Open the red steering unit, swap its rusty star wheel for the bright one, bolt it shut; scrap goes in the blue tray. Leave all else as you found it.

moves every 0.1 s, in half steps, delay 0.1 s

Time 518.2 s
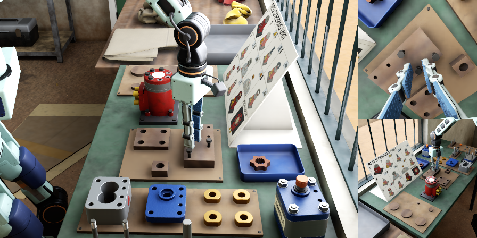C532 R506661483500600500452500412023e444530501

R500500500500498500485
R499500501
hold
hold
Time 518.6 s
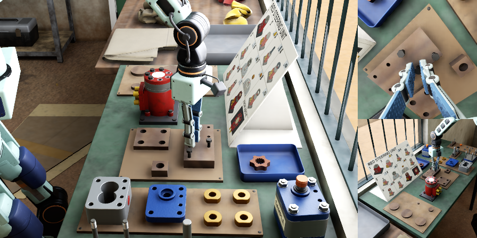C532 R505661484500600500453500412012e444530501

hold
R500496500
R500482500
R500464500
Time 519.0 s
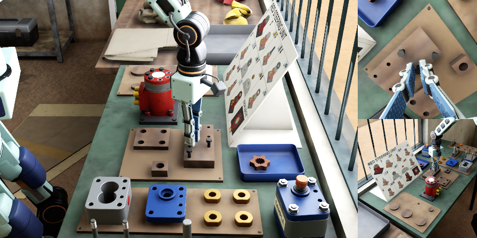C532 R506659484500600500453500412012e443529501

R500450500500498500500
R499444501
R495442511500494500500
R491444524500488500500
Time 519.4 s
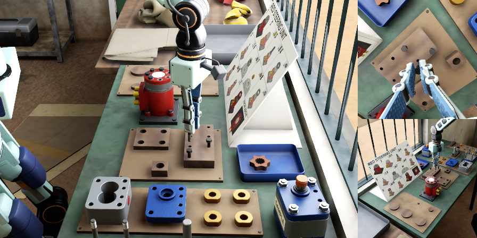C532 R505647485501600500455500411012e437523502

R479448549500478500500
R469450570499466501500
R460444595499454501500
R456442605500450503500
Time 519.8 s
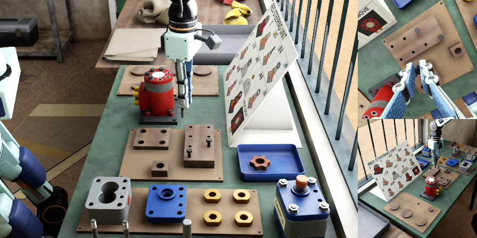C532 R498634502501600500483500401012e427514506

R454440610501446501500
R455444606501448501500
R459458596501452501500
R464472587500458503500
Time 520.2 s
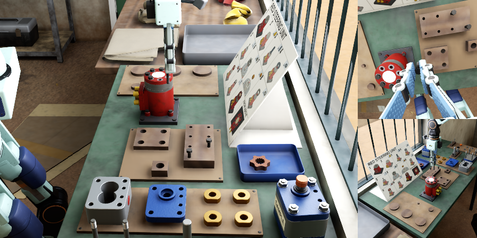C532 R490624522501600500517500401012e415507511

R475488562500470503500
R484496543500480500500
R492500520501490499500
hold
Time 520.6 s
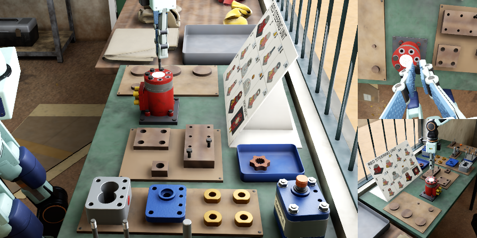C532 R486622532500600500533500406012e412506513

R501500499501500501500
hold
R500500500
hold
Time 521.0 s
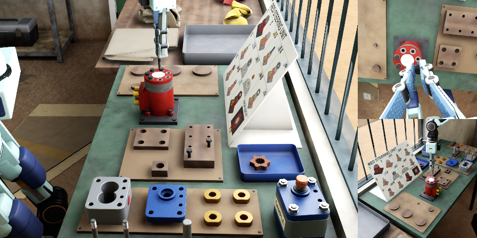C532 R486622532500600500533500406012e413506513

hold
R499514499
R499528499
R500534500
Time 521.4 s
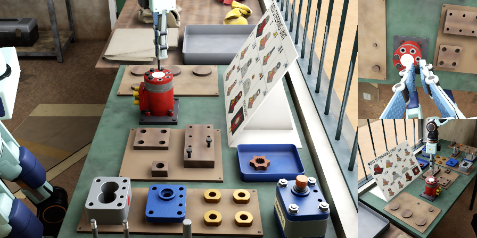C532 R485626532500600500533500406012e414507513

R500532500
R497528500
R497522500
R500512500
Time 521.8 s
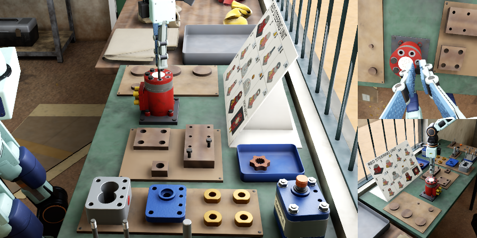C532 R485631532500600500533500406012e416508514

hold
hold
hold
R500510500
R500520500
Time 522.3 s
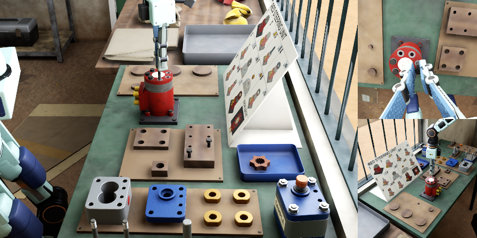C532 R485633532500600500533500406012e417509514

R500526500
R501526501
R500524500
R500520500
